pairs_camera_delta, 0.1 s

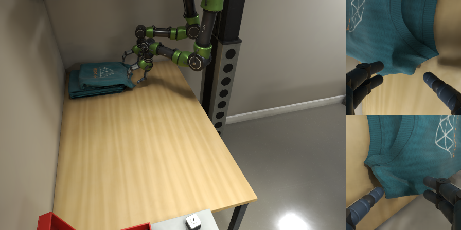R -313 -368 1713, -68 67 31, -68 -41 -60, 60, tips 0 -39 145, 12 38 147, -12 38 147. L -247 -233 1554, -67 67 31, 68 40 61, 60, tips 0 39 145, 12 -38 147, -12 -38 146. Base. Camera 1716, 1 -77 -64

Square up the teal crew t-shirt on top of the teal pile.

R: position x=+2 y=-1 z=+1 grip=+1 thumb thumb_x=+0 thumb_y=+0 thumb_z=+0 index index_x=+0 index_y=+1 index_z=+0 middle middle_x=+0 middle_y=+0 middle_z=+0 | L: position x=+2 y=-1 z=+1 grip=-1 thumb thumb_x=+0 thumb_y=+0 thumb_z=+0 index index_x=+0 index_y=+0 index_z=+0 middle middle_x=+0 middle_y=+0 middle_z=+0
